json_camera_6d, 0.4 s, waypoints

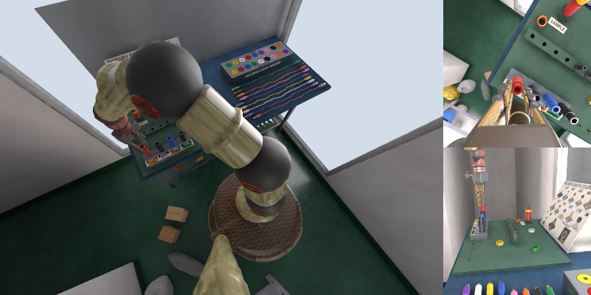R -384 -5 801, -4 41 91, 44 -81 39, 23. Camera 1736, 1 -42 -91
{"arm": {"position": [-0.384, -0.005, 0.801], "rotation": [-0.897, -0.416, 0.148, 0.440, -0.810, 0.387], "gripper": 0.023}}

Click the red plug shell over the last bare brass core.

{"arm": {"position": [-0.383, -0.004, 0.802], "rotation": [-0.898, -0.408, 0.168, 0.440, -0.810, 0.388], "gripper": 0.014}}
